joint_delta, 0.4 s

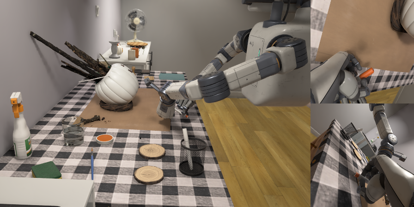R joints -11 72 -35 120 162 -11 -137, 333 -126 40, 46 34 -82, 26 83 49, 0, tips 17 37 106, 19 56 108, 6 45 63, -10 42 56, -22 42 51. L joints 70 15 -99 79 111 -36 95, 389 -167 75, -44 -88 -17, -41 3 91, 14, tips 17 -26 107, 17 -68 108, 6 -44 74, -10 -41 66, -21 -39 59. Torso joints 527. Camera 539 1021 507, -7 -94 -33, -100 6 3

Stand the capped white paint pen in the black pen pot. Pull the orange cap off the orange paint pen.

R500500500500500500500501t504523486i507474475m500500500r500500500l500500500 L499499497503496504505493t500495500i500505500m499500500r500500500l500500500
